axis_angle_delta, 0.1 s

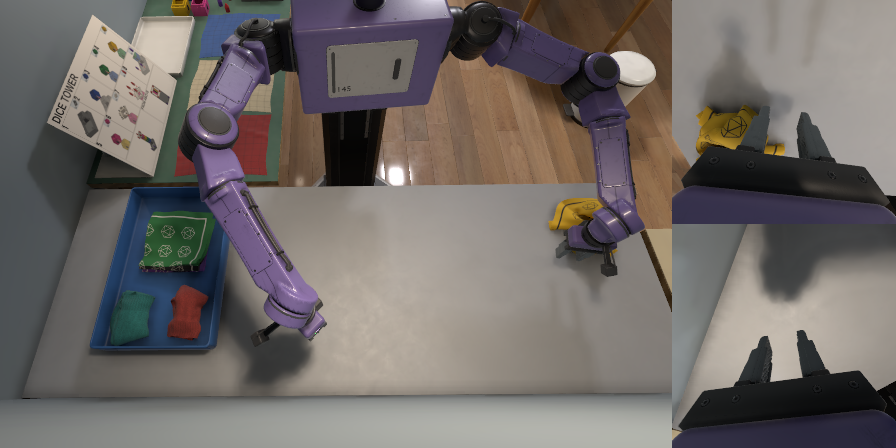R 645 -192 938, 2 6 -100, -76 -65 -5, 37. L 513 515 845, 1 8 -100, -27 -96 -8, 40. Base. Camera 783 -132 1757, -42 3 -91, 9 100 -1

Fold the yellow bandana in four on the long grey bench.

right position: 0.0 0.0 0.0
left position: -0.3 0.4 -1.7; rotation: 0.01 -0.07 1.00 9.5
base: 0.0 0.0 0.0
